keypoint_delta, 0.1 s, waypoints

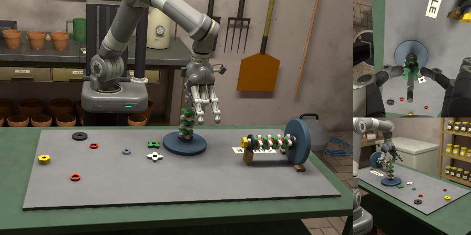R 114 552 1300, 0 100 0, 35 0 -94, 38, tips 0 -32 158, 30 122 159, 0 29 160, -30 123 159. Base. Camera 713, 4 41 91, 100 -9 0

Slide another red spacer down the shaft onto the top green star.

R543497468503500493498500505t500504499i500502498m500497499r500501499 B500500500
